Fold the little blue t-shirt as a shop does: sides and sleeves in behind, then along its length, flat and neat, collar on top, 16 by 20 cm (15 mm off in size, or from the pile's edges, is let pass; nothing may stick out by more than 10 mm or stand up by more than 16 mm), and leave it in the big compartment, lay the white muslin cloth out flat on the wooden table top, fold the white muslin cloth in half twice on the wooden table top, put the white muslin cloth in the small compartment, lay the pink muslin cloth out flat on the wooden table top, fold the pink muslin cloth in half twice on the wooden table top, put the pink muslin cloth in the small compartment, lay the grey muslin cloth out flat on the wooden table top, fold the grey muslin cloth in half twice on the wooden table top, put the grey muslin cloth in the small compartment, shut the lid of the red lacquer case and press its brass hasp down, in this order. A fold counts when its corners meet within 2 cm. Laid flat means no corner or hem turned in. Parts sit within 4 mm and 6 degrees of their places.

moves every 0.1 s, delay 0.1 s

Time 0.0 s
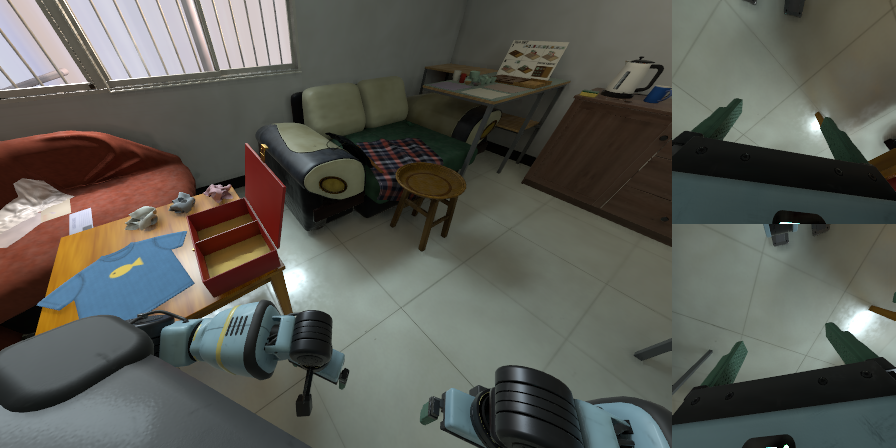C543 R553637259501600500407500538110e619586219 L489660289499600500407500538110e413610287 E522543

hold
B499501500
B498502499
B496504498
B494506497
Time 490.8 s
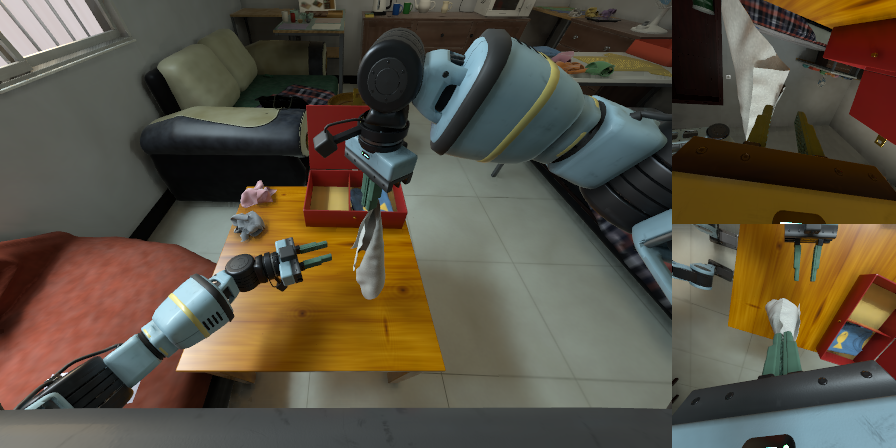C550 R516579325500600500447500585002e586539295 L495628333595500530470500595032e403610252 E500550

hold
hold
hold
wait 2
L501500500500500500497
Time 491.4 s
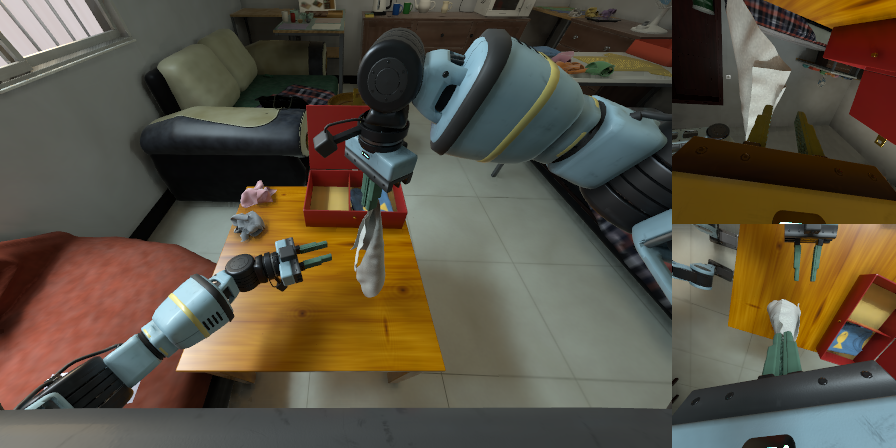C550 R516579325500600500447500585002e586539295 L495628333595500530470500595032e403610252 E500550

L503500501
L507500502500500500496
L511500502
L515501502500500500497
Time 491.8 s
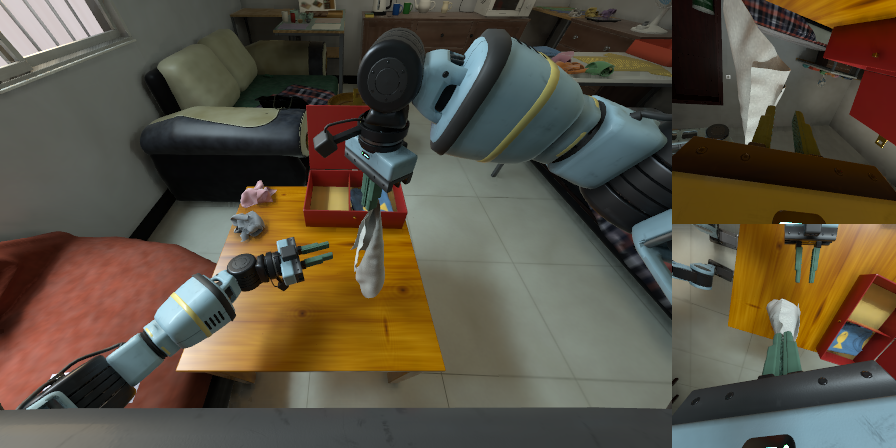C550 R516579325500600500447500585002e586539295 L497628333595500530470500595025e405610253 E500550

L516501502e510500507
L516501502e510499507
L512501503e508500505
L509500502
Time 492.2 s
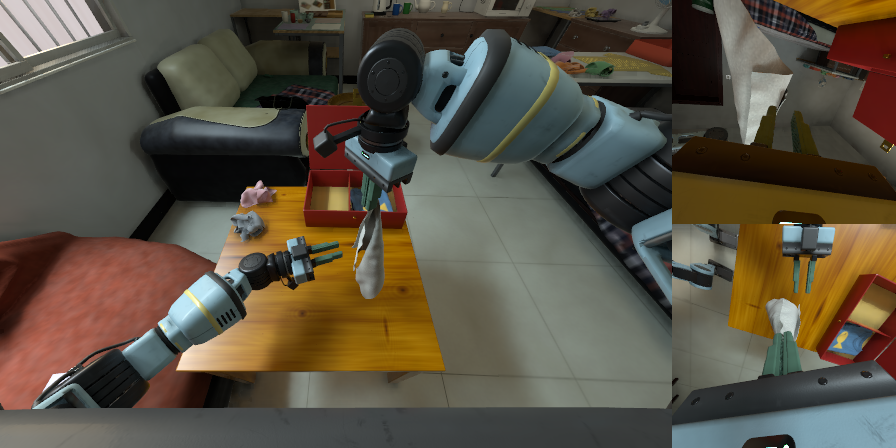C550 R516580325500600500447500585002e586539295 L504628334595500530470500595022e410610256 E500550

hold
L501500500500500500497
hold
hold
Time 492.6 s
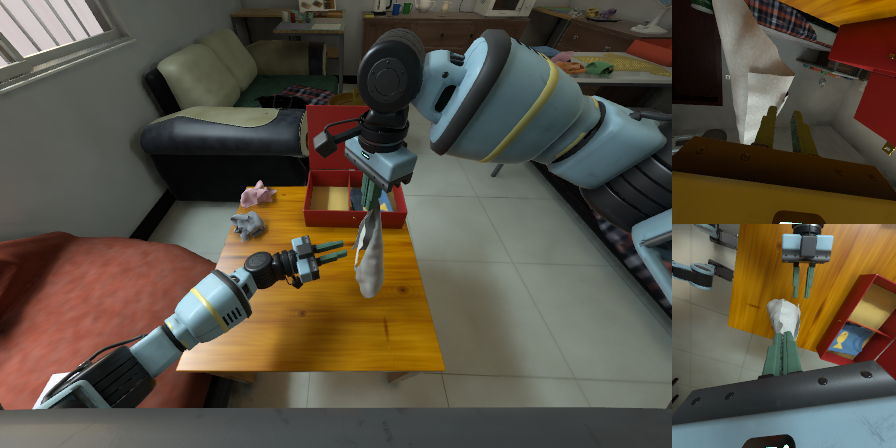C550 R516580325500600500447500585002e586539295 L506628335595500530470500595019e411610256 E500550

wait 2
L502501499
L504502499
L507502500
L509501501
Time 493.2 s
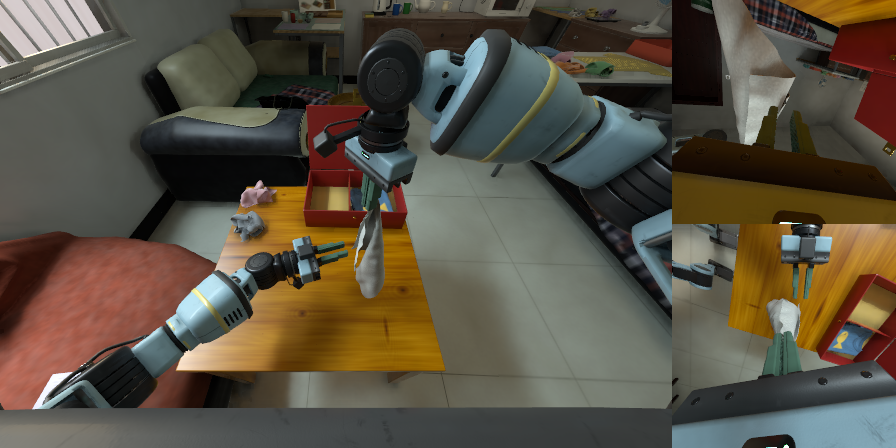C550 R516580325500600500447500585002e586539295 L507629335595500530470500595019e412611256 E500550

L510501501
L510500501
L510500503
L510500504
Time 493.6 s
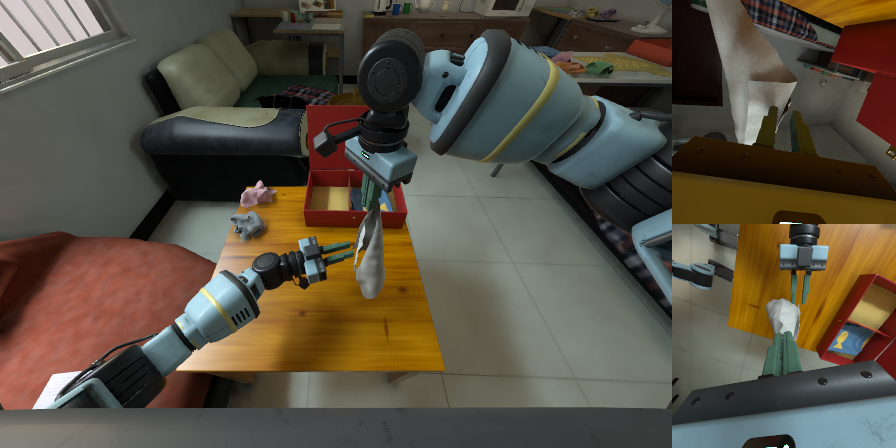C550 R516580325500600500447500585002e586539295 L511629335595500530470500595019e416611258 E500550

L507500503
L505500502
L502500502
hold
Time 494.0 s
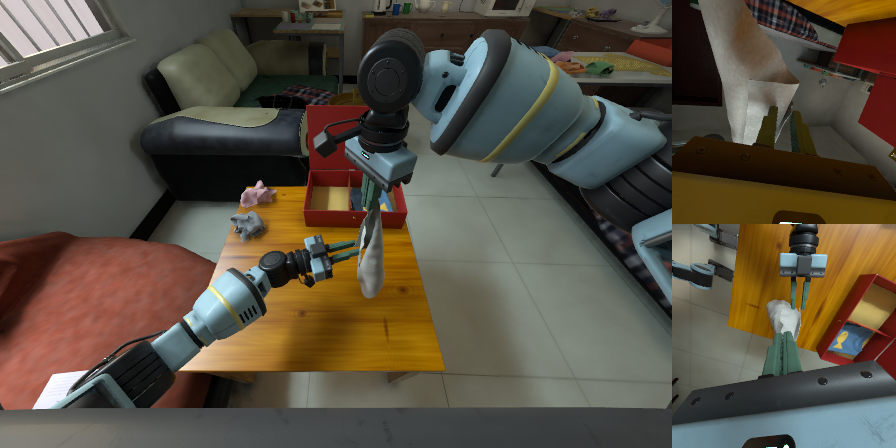C550 R516580325500600500447500585002e586539295 L514629336595500530470500595019e418611259 E500550

hold
hold
hold
hold
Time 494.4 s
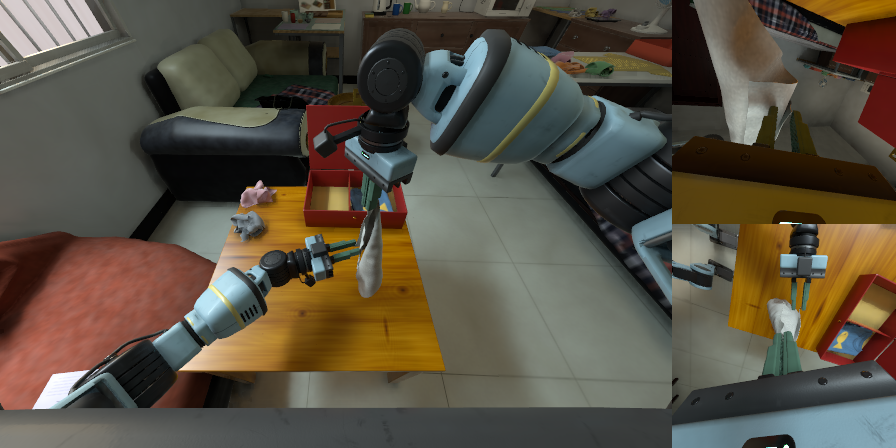C550 R516580325500600500447500585002e586539295 L514629336595500530470500595019e418611259 E500550

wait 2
L500500501
L500501503
L500501505
L501500505
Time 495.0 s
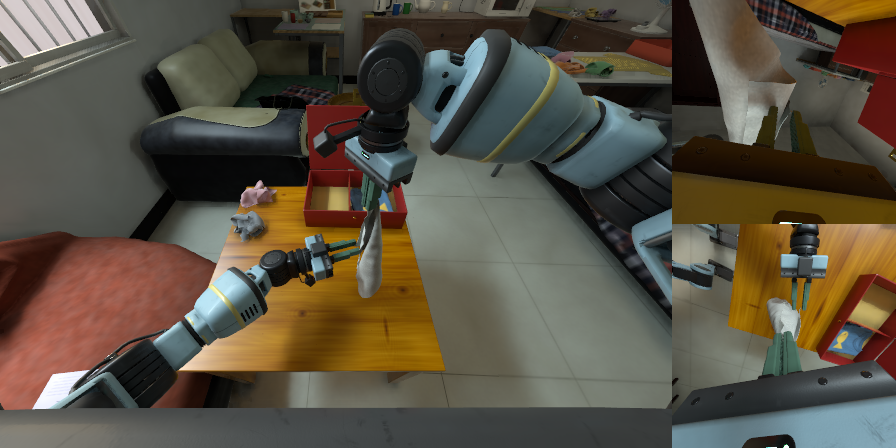C550 R516580325500600500447500585002e586539295 L514629337595500530470500595019e419611259 E500550

L501500505
L502500505
L504500504
L505500503
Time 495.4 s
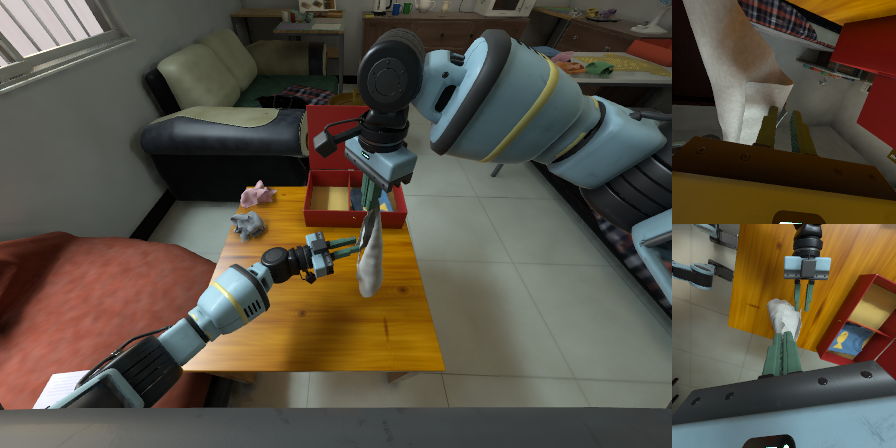C550 R516580325500600500447500585002e586539295 L515629339595500530470500595019e421611261 E500550

L504500502
L503500502
L502500501
L501500500
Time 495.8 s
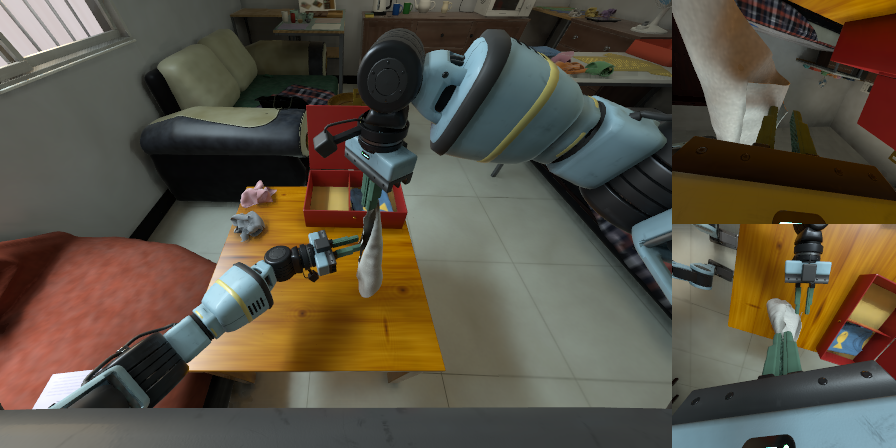C550 R516580325500600500447500585002e586539295 L517629340595500530470500595019e422610262 E500550

hold
hold
hold
hold
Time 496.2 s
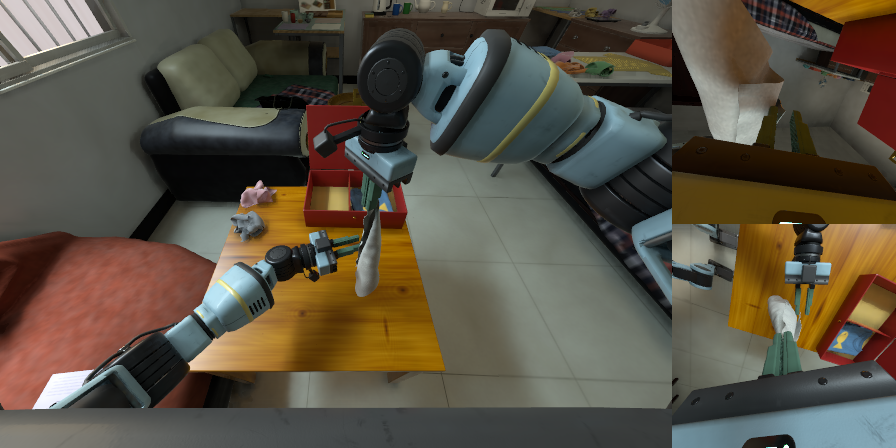C550 R516580325500600500447500585002e586539295 L517629340595500530470500595019e422611262 E500550

hold
hold
hold
hold
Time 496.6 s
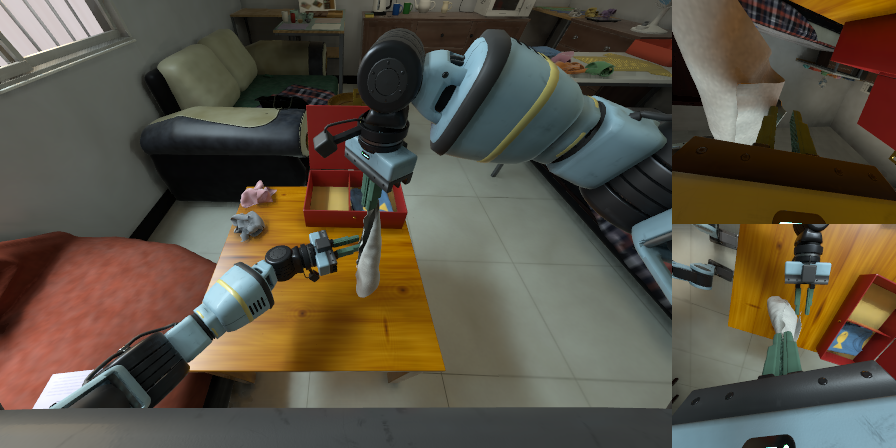C550 R516580325500600500447500585002e586539295 L517629340595500530470500595019e422611262 E500550

hold
hold
hold
hold
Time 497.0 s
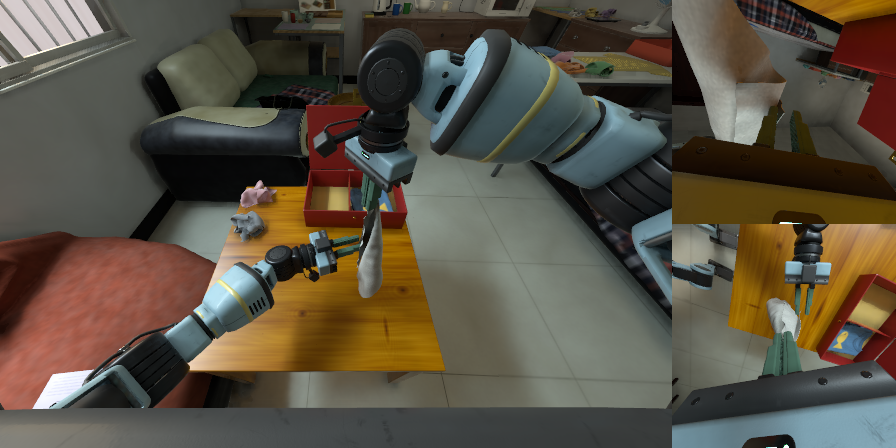C550 R516580325500600500447500585002e586539295 L517629340595500530470500595019e422611262 E500550

hold
hold
L500502499
L500503499
L501504499
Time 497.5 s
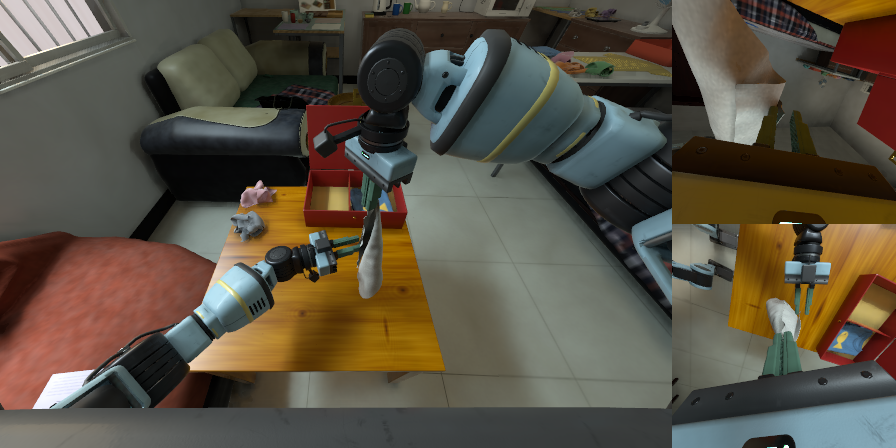C550 R516580325500600500447500585002e586539295 L517630340595500530470500595019e422611261 E500550

L501503499
L500502499
hold
hold
hold
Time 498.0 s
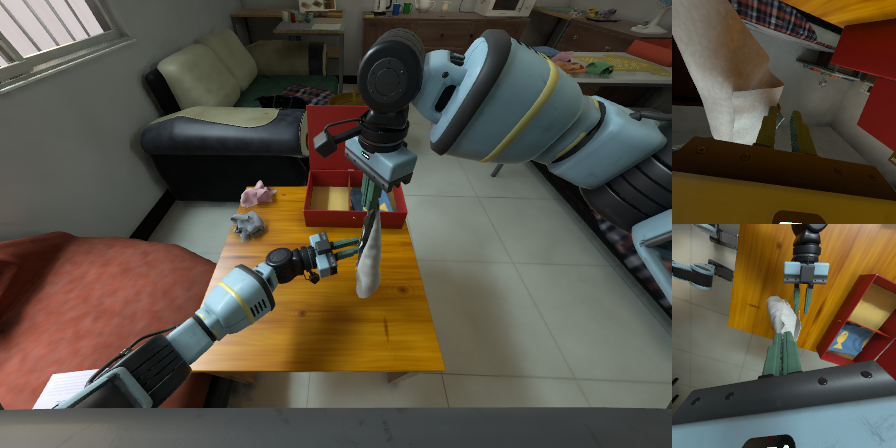C550 R516580325500600500447500585002e586539295 L517631340595500530470500595019e423611261 E500550

L500500500500500500491
hold
hold
hold
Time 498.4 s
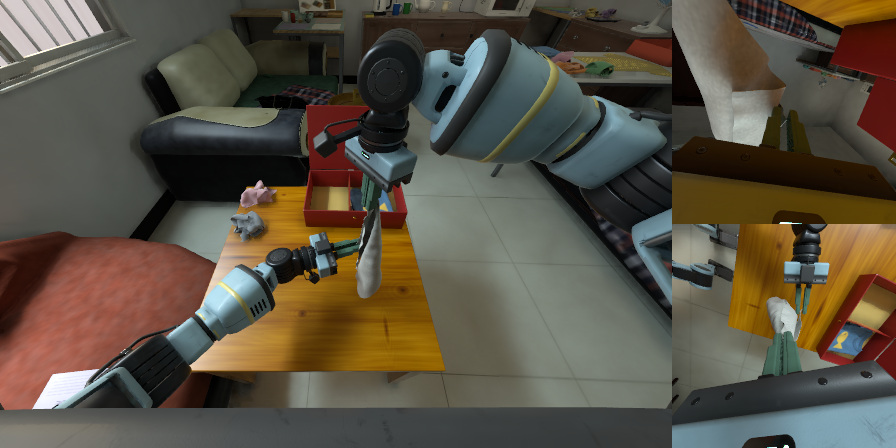C550 R516580325500600500447500585002e586539295 L517631340595500530470500595010e423611261 E500550

L500500500500500500490
hold
hold
hold
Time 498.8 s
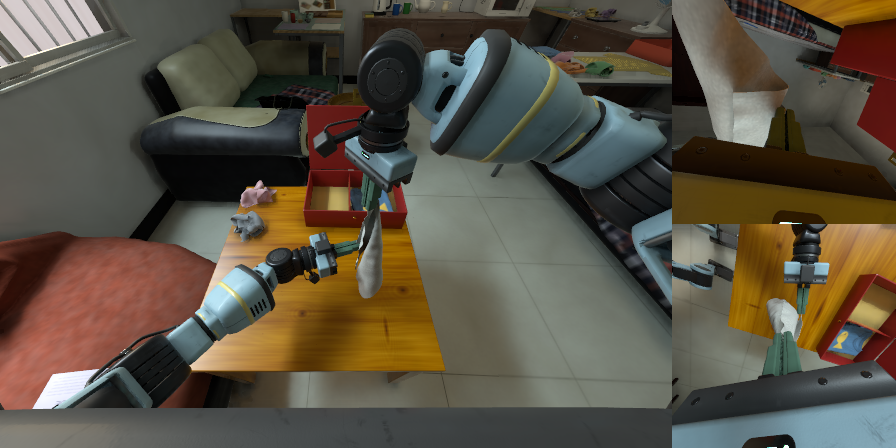C550 R516580325500600500447500585002e586539295 L517631340595500530470500595002e423611261 E500550

hold
hold
L497500500e496498502
L494500500
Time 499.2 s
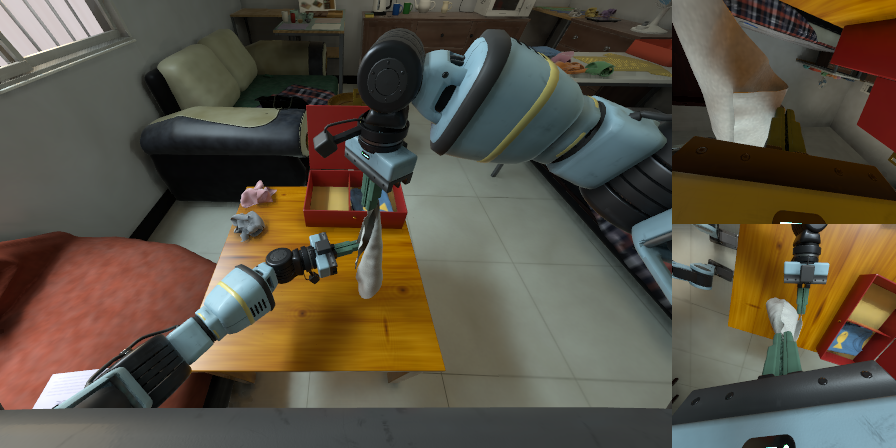C550 R516580325500600500447500585002e586539295 L516631340595500530470500595002e422611261 E500550

L489499499
L486499498
L483499498
L483499498
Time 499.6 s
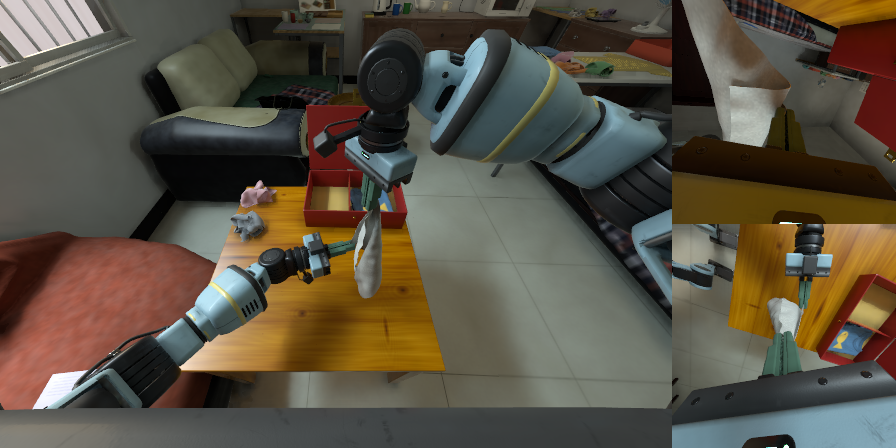C550 R516580325500600500447500585002e586539295 L510631339595500530470500595002e418611260 E500550

L483499499
L484499499
L488499498
L492500499
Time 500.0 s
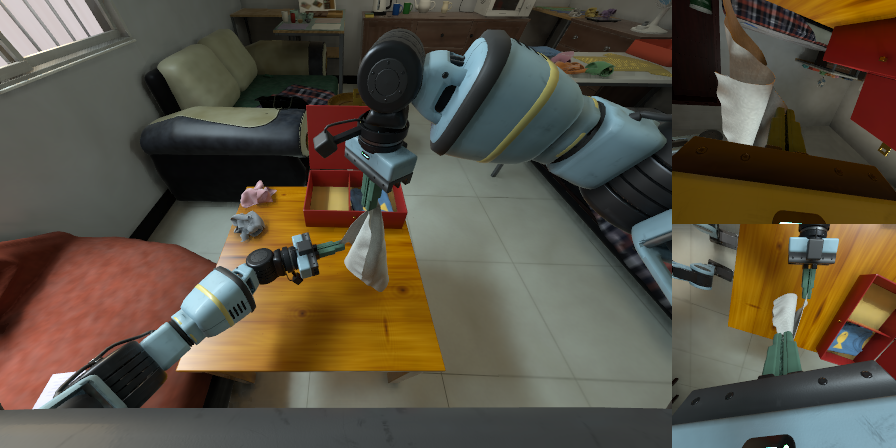C550 R516580325500600500447500585002e586539295 L504630338595500530470500595002e413611258 E500550

L496500500
hold
hold
hold
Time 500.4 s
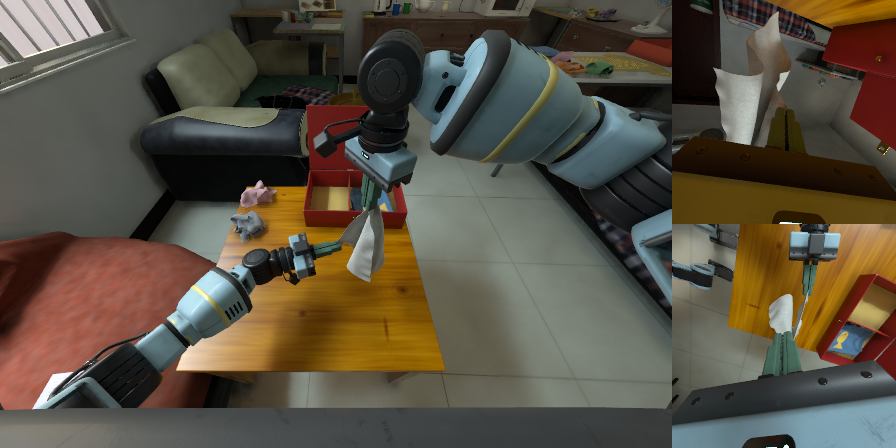C550 R516580325500600500447500585002e586539295 L503630338595500530470500595002e412610257 E500550

hold
hold
hold
hold
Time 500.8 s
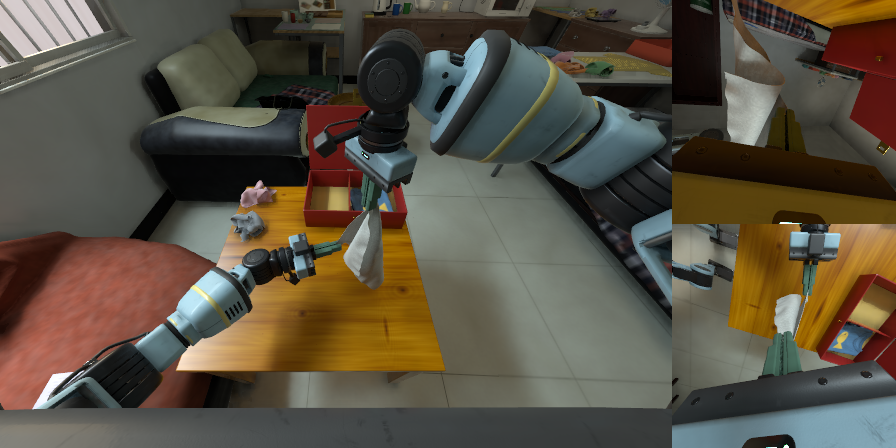C550 R516580325500600500447500585002e586539295 L503630338595500530470500595002e413610257 E500550

R502500501500497500500 L499499500500500502500
R503501502500494500500 L498498500500501503500e491493506
R504502503500491500500 L497496500499502505500
R505503504500487500500 L497495500498502507500
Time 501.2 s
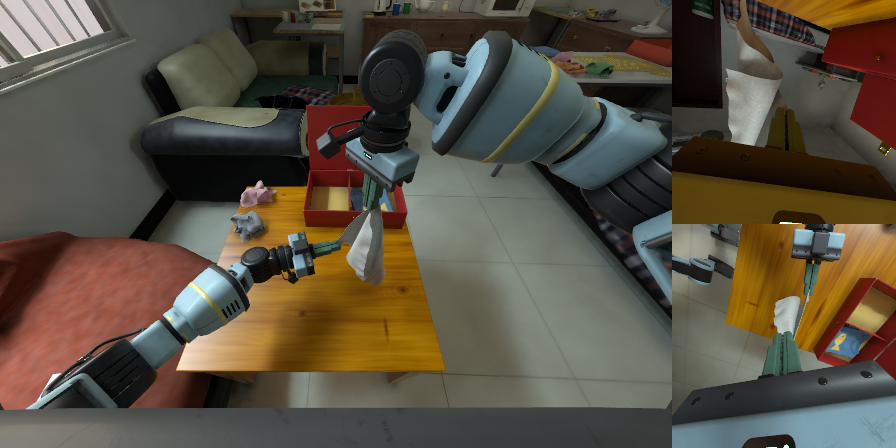C550 R517580326500600500440500580002e586539295 L502629338596504529471500596002e409608260 E500550

R507504504500485500500 L496494501498502508500
R507505504500484500500 L496495501498502508500
R507505505500483500500 L496494500498503508500
R507505505500483500500 L496494500498503509500
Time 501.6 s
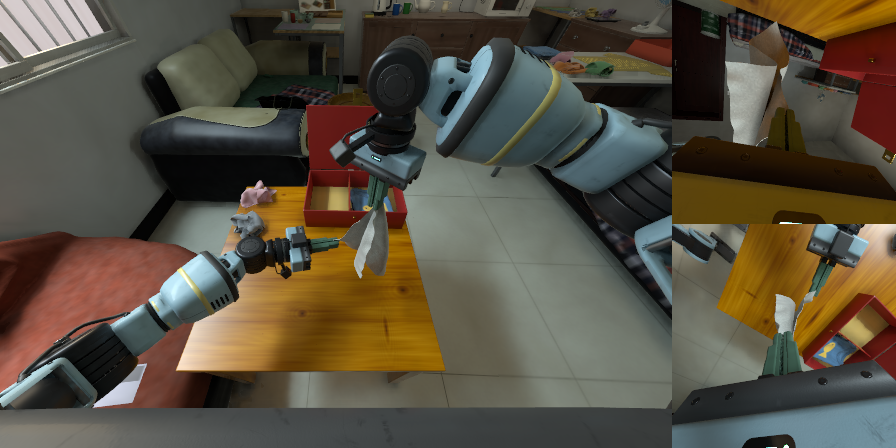C550 R520582328500600500422500563002e588541294 L500626339595517526474499597002e403601265 E500550

R508504505501484500500e506499498 L497495500498502509500
R508504505501484500500 L497495500498502508500
R508505504500484500500 L497494500498503508500
R508506504500484500500 L497494501498503509500
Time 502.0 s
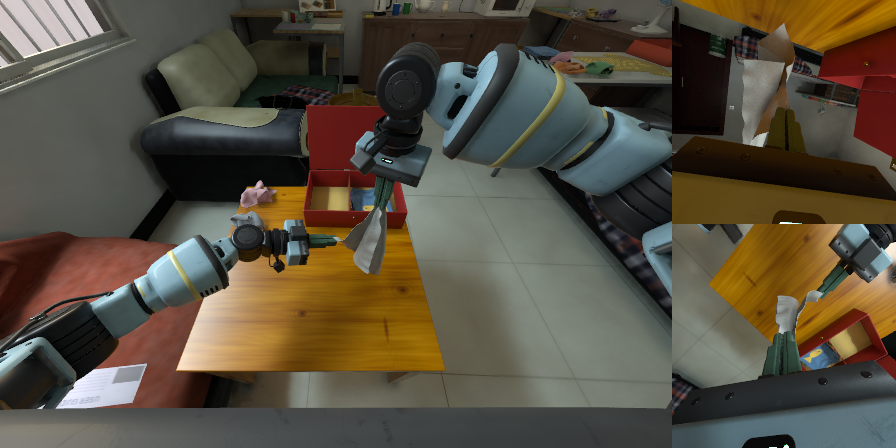C550 R524584330500600500409500542002e591541294 L499624339593530522477499597002e398592270 E500550

R508505505500483500500 L498494501498502509500
R508505505500483500500 L498494501498502508500
R507505504500484500500 L498494501498502508500e497477514
R508505504501484500500 L498495501498503508500e498476514
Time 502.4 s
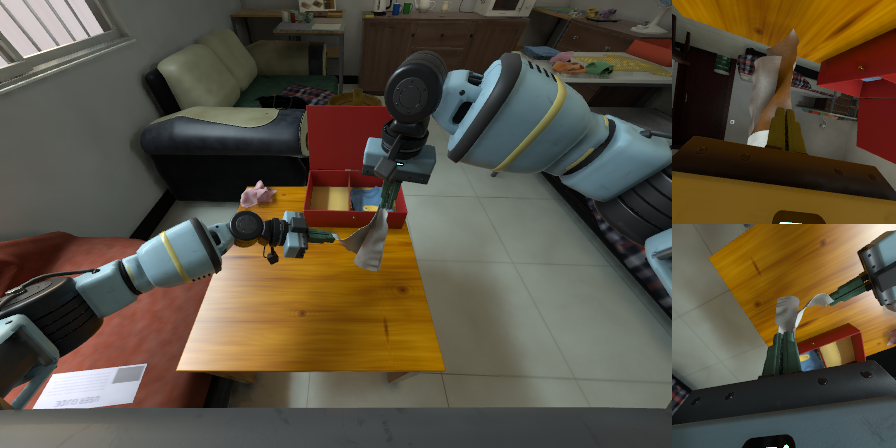C550 R527587332500600500402500518002e592543293 L498621339589542518481499598002e396582276 E500550

R509505504501484500500 L498495501499503509500e500478513
R508505504500484500500 L499495501498502509500e501479512
R508506505500484500500 L500494501498502508500
R509506505500483500500 L499494501498503508500
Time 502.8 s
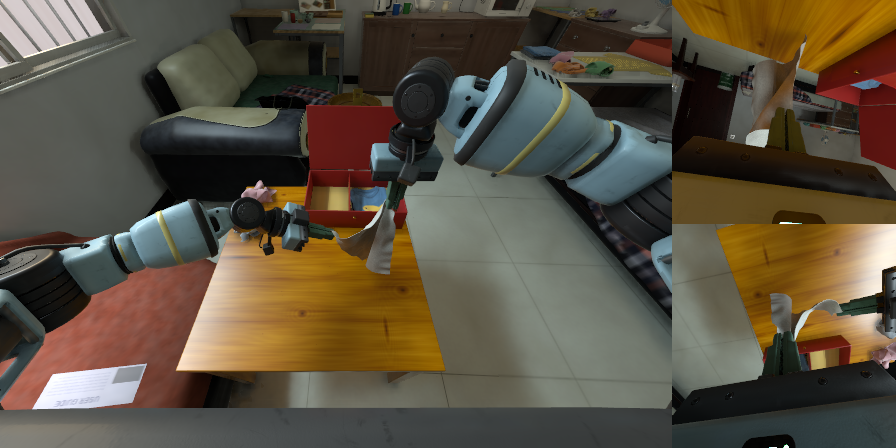C550 R531589334500600500400500493002e595544292 L497619340584553514484499599002e396573282 E500550

R509505504500483500500e505499498 L500494501498503509500
R509505504501484500500e505499498 L500495501499502509500
R508505504502484500500e508501496 L499495501500501509500
R508506504502484500500 L499494501501501509500
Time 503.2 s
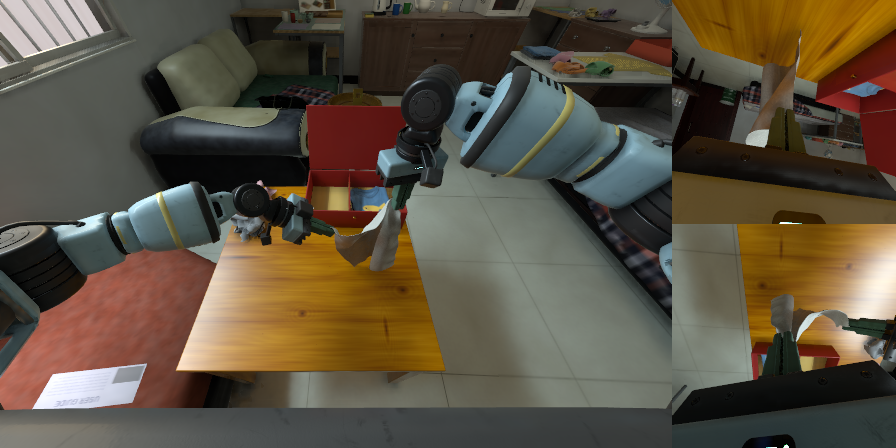C550 R535591336500600501405500468002e597545291 L497617341576564511487499599001e398565286 E500550

R509506504502484500500 L501494501501501509500
R510506504502484500500 L502495501501501510500
R510506504503484499500 L501495502501501510500
R509507504503484499500 L501494502501501509500
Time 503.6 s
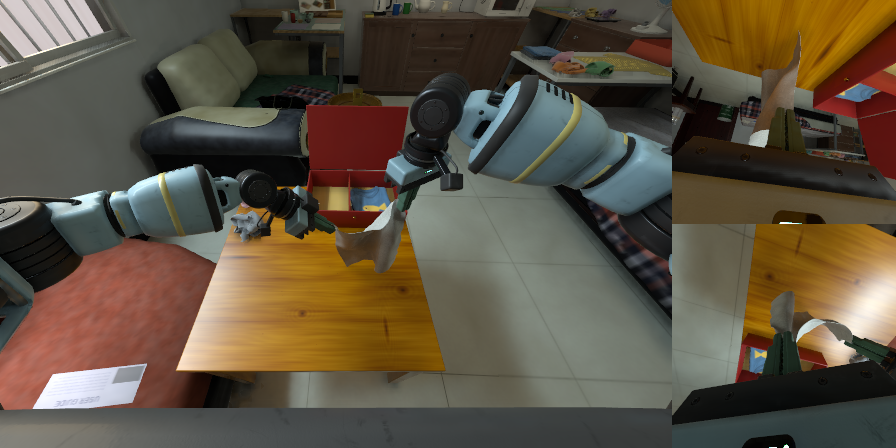C550 R539594337500600504416502446002e600546289 L498614341566574511489496599001e401557289 E500550

R509507504502484500500 L501494501501501509500
R510506504502484500500 L501495501501502509500
R510506504503484500500 L502495502501502509500e512482507
R510507504503484499500 L502495502501501510500
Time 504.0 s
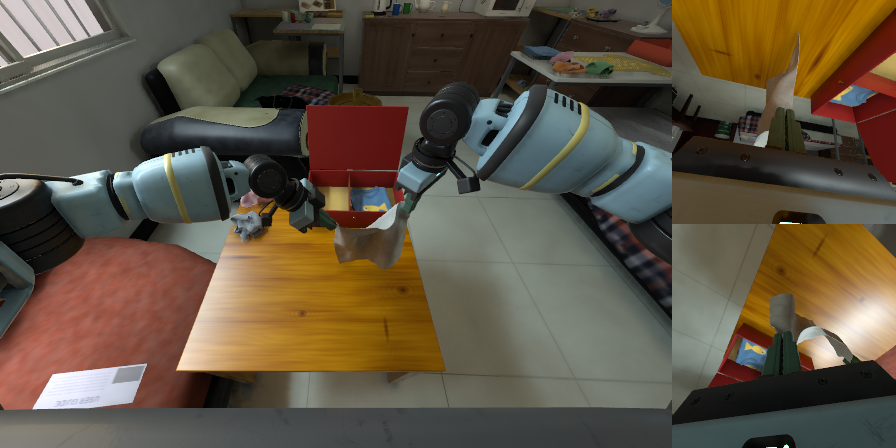C550 R543597339499600507432505427002e604548287 L498612342556582511492493599001e406550292 E500550

R510507504502484499500e507499496 L503494501501501510500
R510506504502484500500 L503495502501501509500
R510506504502484500500 L503495502501501509500
R511507503502484499500 L503495501501501509500
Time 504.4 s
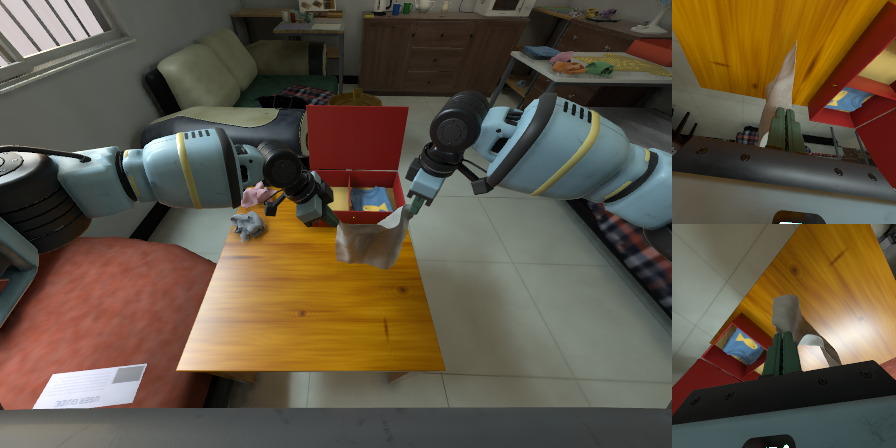C550 R547600341498600510452507413002e607548285 L499609342544589511494491599001e412544295 E500550

R511508504503484500500 L503494502502501510500
R510507504503483500500 L503495502502501510500
R511507504502484499500 L504494502501501509500
R511507504502484499500 L504495502501501509500
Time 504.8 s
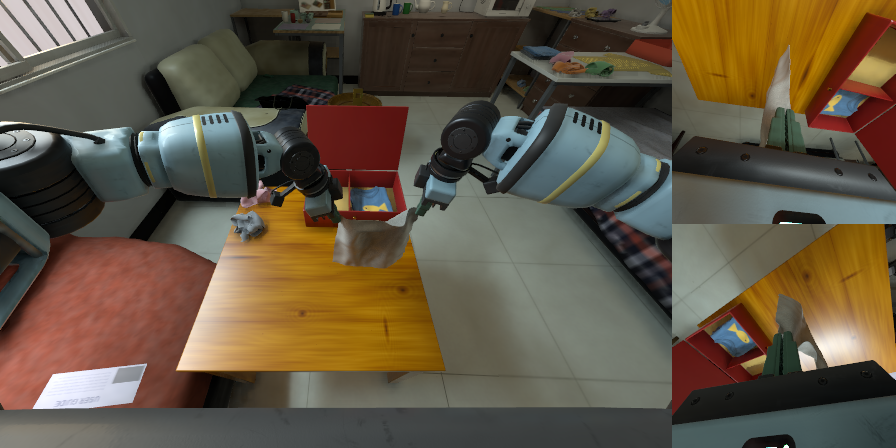C550 R552603342496599512475511404002e611550283 L501607343531594512497488599001e420539297 E500550

R511507503502485500500 L504495502501501509500
R510506503502486500500 L504496502501501508500
R507505502502489500500e505500496 L504496502501501506500
R505504502502492500500e504499497 L502497501500501504500
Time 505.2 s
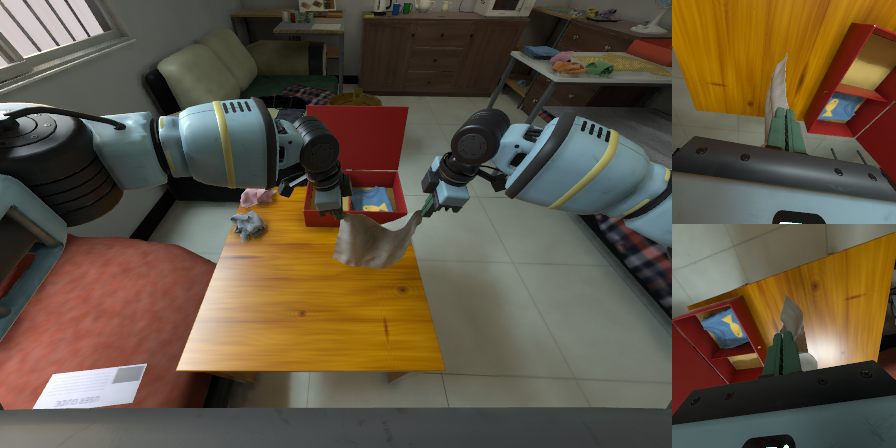C550 R556606344494599513496513401002e614551281 L503605344520597513500486599001e427536298 E500550

Re502498499 L501499500500500503500
hold
hold
hold
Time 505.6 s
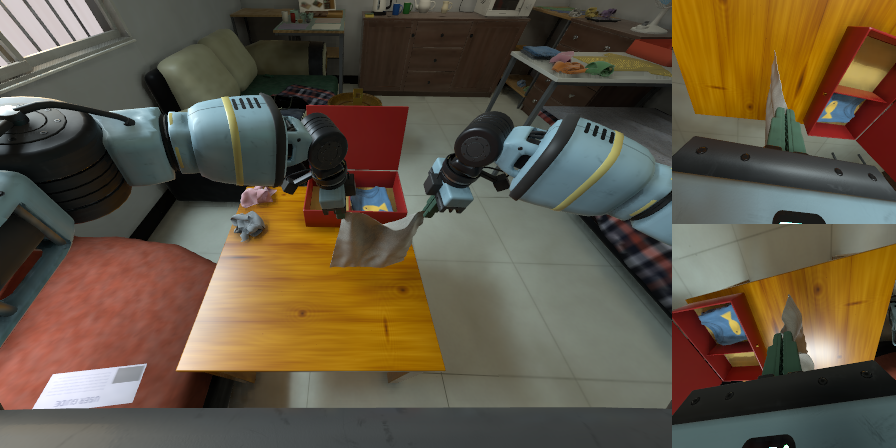C550 R557607344493599514499514401002e614550280 L503605344517598513500486599001e429535298 E500550

hold
hold
hold
hold
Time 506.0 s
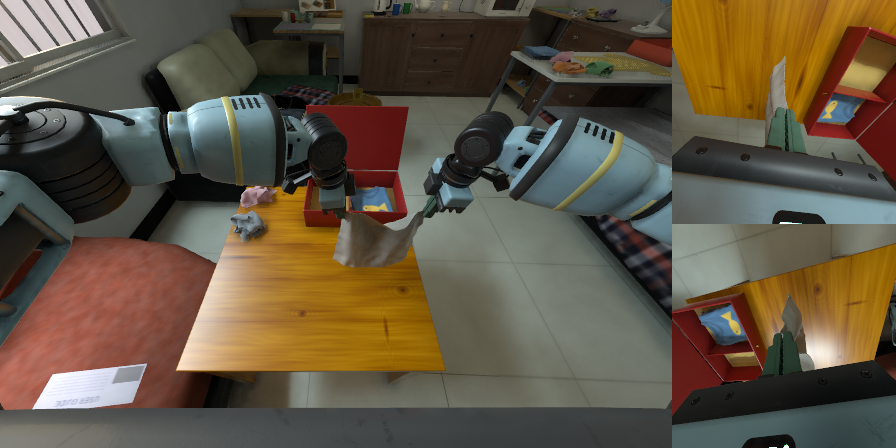C550 R557607344493599514499514401002e614550280 L503605344517598513500486599001e429535298 E500550

hold
R503500505 L499501506501500500500
R506501511501499500500 L498502511502500500500
R508504516503499500500 L498505516502500501500
